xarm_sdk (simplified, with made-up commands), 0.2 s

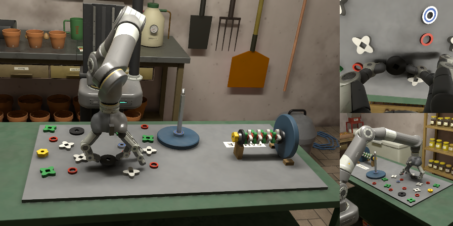R 716 12 37, 1 0 -100, -10 99 0, 48, tips 0 -37 160, 30 114 166, 0 34 162, -30 107 170. Base. Camera 1807 -28 713, -89 19 -41, 16 98 9
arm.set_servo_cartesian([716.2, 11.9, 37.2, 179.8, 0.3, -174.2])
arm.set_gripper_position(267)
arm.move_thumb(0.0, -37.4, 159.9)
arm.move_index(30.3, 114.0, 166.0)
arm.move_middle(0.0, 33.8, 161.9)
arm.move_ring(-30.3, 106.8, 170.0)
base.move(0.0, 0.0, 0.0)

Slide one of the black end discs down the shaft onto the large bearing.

arm.set_servo_cartesian([707.7, 25.1, 74.0, 179.8, 0.3, -172.7])
arm.set_gripper_position(186)
arm.move_thumb(0.0, -35.0, 159.4)
arm.move_index(30.3, 112.1, 167.1)
arm.move_middle(0.0, 30.2, 160.8)
arm.move_ring(-30.3, 102.1, 172.1)
base.move(-0.2, 0.0, 0.0)
